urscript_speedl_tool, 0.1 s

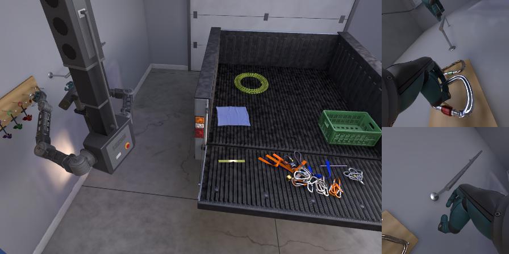R -1099 1052 1821, -99 13 -4, -7 -18 98, 13, tips 17 27 106, 17 67 108, 7 43 74, -10 40 66. L -1245 1013 1608, -96 4 27, -25 27 -93, 0, tips 17 -35 106, 19 -55 107, 6 -44 63, -10 -43 55. Base. Camera 1517, -1 64 77, 100 1 0

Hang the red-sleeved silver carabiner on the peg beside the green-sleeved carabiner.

speedl(in_tool([0.000, 0.000, 0.000, 0.00, 0.00, 0.00]), a=5) # right
rq_move(220) # right
set_thumb([0.000, 0.000, 0.000]) # right
set_index([0.000, 0.000, 0.000]) # right
set_middle([0.000, 0.000, 0.000]) # right
set_ring([0.000, 0.000, 0.000]) # right
speedl(in_tool([0.000, 0.000, 0.000, 0.00, 0.00, 0.00]), a=5) # left
rq_move(254) # left
set_thumb([0.000, 0.050, 0.020]) # left
set_index([-0.010, -0.061, 0.030]) # left
set_middle([0.000, 0.000, 0.000]) # left
set_ring([0.000, 0.000, 0.000]) # left
set_base([0.000, 0.000, 0.00])
